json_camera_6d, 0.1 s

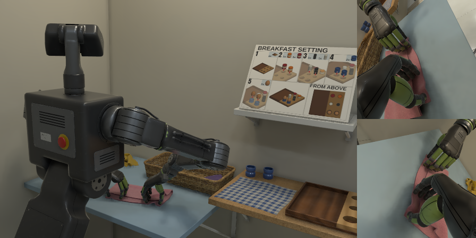R -109 355 1509, 0 95 32, -95 -9 28, 42, tips 14 18 124, 21 76 125, 4 75 125, -13 75 122, -28 76 109. L -283 339 1555, 2 95 30, -97 -5 22, 44, tips 14 -16 124, 21 -76 126, 4 -75 125, -12 -76 122, -27 -78 109. Base. Camera 707, 2 -97 -23
{"right": {"position": [-0.109, 0.355, 1.509], "rotation": [-0.297, 0.302, -0.906, -0.955, -0.095, 0.281], "gripper": 0.042, "thumb": [0.014, 0.018, 0.124], "index": [0.021, 0.076, 0.125], "middle": [0.004, 0.075, 0.125], "ring": [-0.013, 0.075, 0.122], "little": [-0.028, 0.076, 0.109]}, "left": {"position": [-0.283, 0.339, 1.555], "rotation": [-0.230, 0.292, -0.928, -0.973, -0.052, 0.224], "gripper": 0.044, "thumb": [0.014, -0.016, 0.124], "index": [0.021, -0.076, 0.126], "middle": [0.004, -0.075, 0.125], "ring": [-0.012, -0.076, 0.122], "little": [-0.027, -0.078, 0.109]}, "base": [0.000, 0.000, 0.000]}

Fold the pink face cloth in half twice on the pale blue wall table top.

{"right": {"position": [-0.111, 0.358, 1.510], "rotation": [-0.297, 0.301, -0.906, -0.955, -0.094, 0.281], "gripper": 0.035, "thumb": [0.015, 0.021, 0.124], "index": [0.021, 0.072, 0.125], "middle": [0.004, 0.070, 0.125], "ring": [-0.013, 0.070, 0.122], "little": [-0.028, 0.070, 0.109]}, "left": {"position": [-0.281, 0.342, 1.556], "rotation": [-0.229, 0.292, -0.929, -0.973, -0.052, 0.224], "gripper": 0.035, "thumb": [0.015, -0.021, 0.124], "index": [0.021, -0.070, 0.126], "middle": [0.004, -0.070, 0.125], "ring": [-0.012, -0.071, 0.122], "little": [-0.027, -0.075, 0.109]}, "base": [0.000, 0.000, 0.000]}
